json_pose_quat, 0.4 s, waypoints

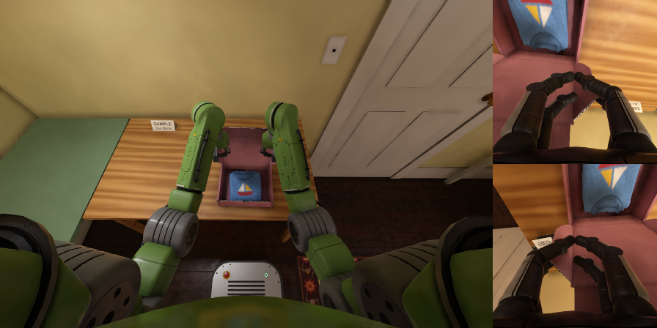R 558 -103 228, 26 -1 -97, 7 100 0, 0, tips 19 -6 146, 18 8 147, -18 4 146, -18 -38 146. L 558 110 228, 25 1 -97, -7 100 0, 0, tips 18 5 146, 18 -8 146, -18 -2 145, -18 39 147. Base. Head 0 57. Camera 103 0 838, 54 0 -84, 0 -100 0
{"right": {"position": [0.558, -0.103, 0.228], "rotation": [0.130, 0.036, 0.991, -0.003], "gripper": 0.000, "thumb": [0.019, -0.006, 0.146], "index": [0.018, 0.008, 0.147], "middle": [-0.018, 0.004, 0.146], "ring": [-0.018, -0.038, 0.146]}, "left": {"position": [0.558, 0.110, 0.228], "rotation": [0.128, -0.033, 0.991, 0.003], "gripper": 0.000, "thumb": [0.018, 0.005, 0.146], "index": [0.018, -0.008, 0.146], "middle": [-0.018, -0.002, 0.145], "ring": [-0.018, 0.039, 0.147]}, "base": [0.000, 0.000, 0.000], "head": [0.000, 0.998]}

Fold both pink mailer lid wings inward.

{"right": {"position": [0.558, -0.105, 0.229], "thumb": [0.018, -0.007, 0.146], "index": [0.018, 0.006, 0.146], "ring": [-0.018, -0.035, 0.146]}, "left": {"position": [0.558, 0.111, 0.228], "rotation": [0.128, -0.031, 0.991, 0.002], "thumb": [0.018, 0.007, 0.146], "index": [0.018, -0.008, 0.147], "middle": [-0.018, -0.004, 0.146], "ring": [-0.018, 0.034, 0.147]}, "head": [0.002, 0.998]}
